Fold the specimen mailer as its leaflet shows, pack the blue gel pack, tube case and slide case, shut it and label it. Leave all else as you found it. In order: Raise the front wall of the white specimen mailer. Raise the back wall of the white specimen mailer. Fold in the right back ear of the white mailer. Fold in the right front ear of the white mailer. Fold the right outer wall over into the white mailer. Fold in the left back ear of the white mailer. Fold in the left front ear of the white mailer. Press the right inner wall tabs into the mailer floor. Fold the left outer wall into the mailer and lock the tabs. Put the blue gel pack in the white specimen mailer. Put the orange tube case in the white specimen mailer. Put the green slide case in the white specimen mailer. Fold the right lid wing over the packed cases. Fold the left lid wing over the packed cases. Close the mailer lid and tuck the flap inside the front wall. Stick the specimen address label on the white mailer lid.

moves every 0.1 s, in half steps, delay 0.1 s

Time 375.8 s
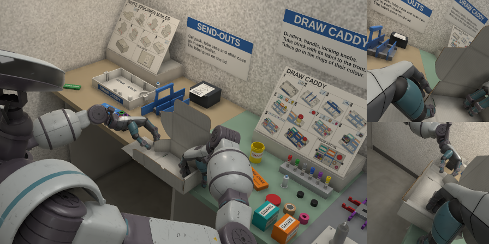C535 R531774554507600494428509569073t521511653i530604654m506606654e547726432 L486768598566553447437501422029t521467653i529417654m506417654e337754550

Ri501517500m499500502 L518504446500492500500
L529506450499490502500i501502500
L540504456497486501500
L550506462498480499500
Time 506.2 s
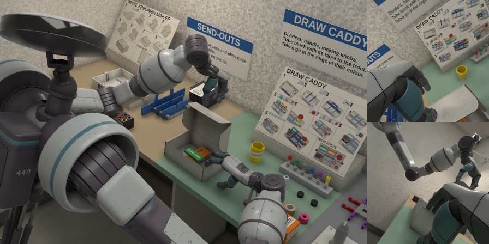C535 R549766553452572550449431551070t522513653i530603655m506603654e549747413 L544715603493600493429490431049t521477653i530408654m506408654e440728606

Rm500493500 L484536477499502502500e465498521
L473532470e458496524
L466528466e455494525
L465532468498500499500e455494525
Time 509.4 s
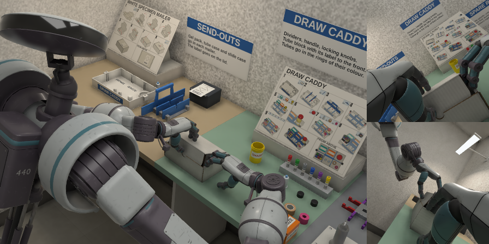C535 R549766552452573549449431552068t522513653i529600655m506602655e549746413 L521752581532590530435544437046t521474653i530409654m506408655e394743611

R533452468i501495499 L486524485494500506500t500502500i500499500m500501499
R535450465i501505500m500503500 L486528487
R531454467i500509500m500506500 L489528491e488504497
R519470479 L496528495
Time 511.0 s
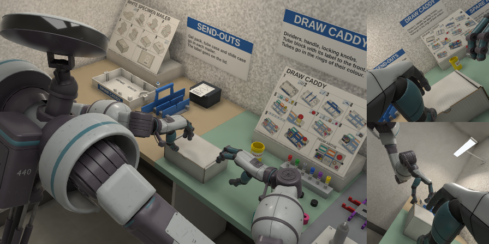C535 R558753543453574548448433553070t522513653i530603654m506603654e554737406 L517749582529591529436541435043t521474653i530410654m506412654e393742612

L503490622507486495500t500499500i500500501e461468523
L504488620507486495500t501492498i500504499m500503499e466470519
L505490619507486495500t500499500i500502500m500500501e469472517
L507488620508486493500t500496500i500503500m500501500e473474514
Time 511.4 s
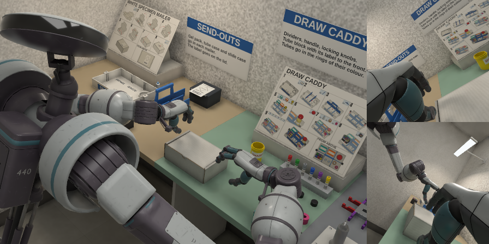C535 R558753544453574548448433553070t522513653i530603654m506603654e554737406 L517747609528589537444546431034t522469652i530413654m506415654e385735617

L504490620508486493500t500492499i500506499m500503499e479478513
L504490620507488495500t500501500i500499500m500500499e484480512
L505490619507488495500t500504501m500498501e489482510
L505488619508486493500i500496501m500497501e495484509
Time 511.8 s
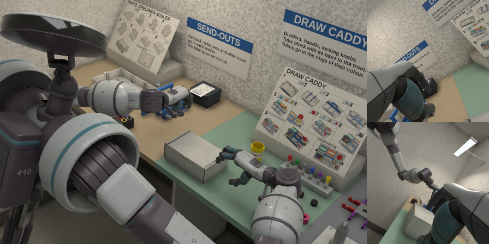C535 R558753544453574548448433553070t522513653i530603654m506603654e554737406 L519744635527586544452551429029t522466652i530416654m506416654e380730620

L505490619508486493500e500486507
L507490620508486493500e505486507
L507490620510486494500e512488507
L507490620509486496500e518490506
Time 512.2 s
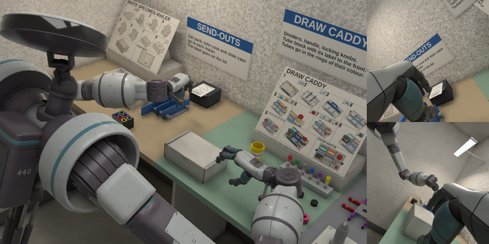C535 R558753543453574548448433553070t522513653i530603654m506603654e554737406 L520742661526582551463557427037t522471653i530413655m506413655e381726622

L504490611507488495500e520492505
L504492569e512496503
L501502522504498498500e504502500
hold
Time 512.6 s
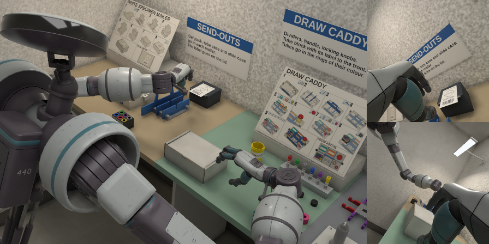C535 R558754544453574548448433553070t522513653i530603654m506603654e554737406 L520740680524580556469561427037t522471653i530413655m506413655e384725623

hold
hold
hold
L501500498
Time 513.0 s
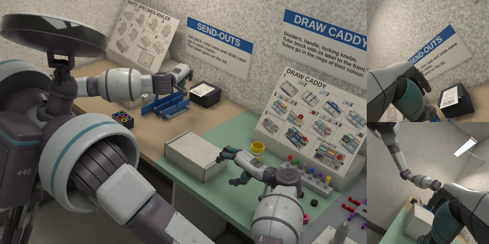C535 R558753543453574548448433553070t522513653i530603654m506603654e554737406 L521740680524579557469562428037t522471653i530413655m506413655e384725623

L499498497
L499498497
hold
hold
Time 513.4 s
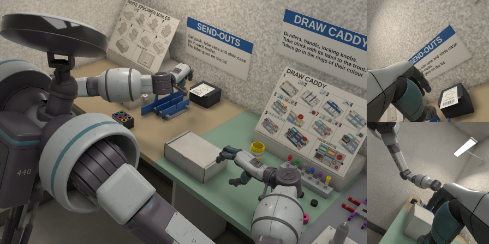C535 R558753543453574548448433553070t522513653i530603654m506603654e554737406 L520739680524579557469562428037t522471653i530413655m506413655e384725623

L511520509513498494500
L524538519527498490500
L529552522532498489500
L528546523533498487500e530540476
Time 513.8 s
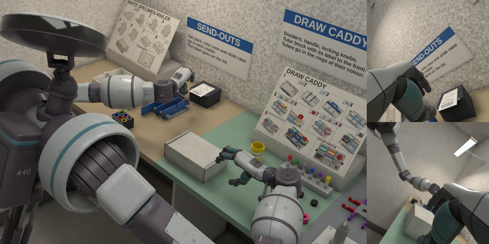C535 R558754543453574548448433553070t522513653i530603654m506603654e554737406 L524744683527570566473571435037t522471653i530413655m506413655e386729621

L525548521529498487500e532536477
L526546520525498489500e535530479
L521548519
L519546518505500499500
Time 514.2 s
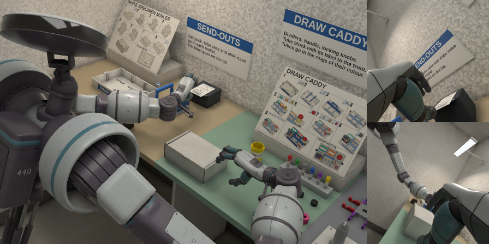C535 R558753543453574548448433553070t522513653i530603654m506603654e554737406 L529753688531554579481584450037t522471653i530413655m506413655e392736616

L523536525
L523526528
L517512519
hold
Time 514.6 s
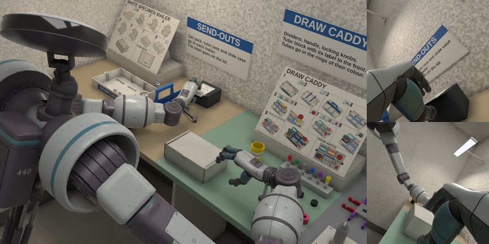C535 R558753543453574548448433553070t522513653i530603654m506603654e554737406 L534760693531553579481585451037t522471653i530413655m506413655e399739614

L500500500
Lt500497500i500501500m500502500
Lt500493500i500505500m500505500
Lm500505500
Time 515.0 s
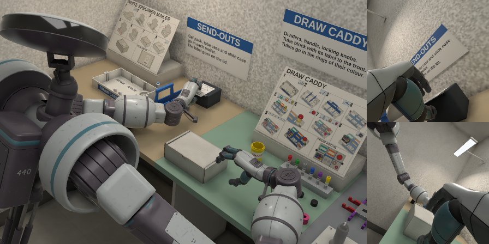C535 R558753543453574548448433553070t522513653i530603654m506603654e554737406 L534760693531553579481585451035t522470653i530414655m506414655e400739614

Lt500495500i500505500m500505500
Lt500496500i500505500m500505500
Lt499496500i500505500m500505500
Lt499496500i500505500m500505500
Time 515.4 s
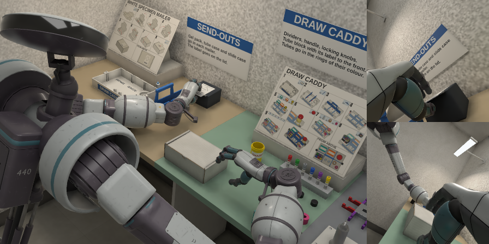C535 R558753543453574548448433553070t522513653i530603654m506603654e554737406 L534760693531553579481585451022t522463653i530420655m506421655e400739614

Lt500495500i500505500m500505500
Lt500495500i500505500m500505500
Lt500495500i500505500m500505500
Lt500495500i500505500m500505500
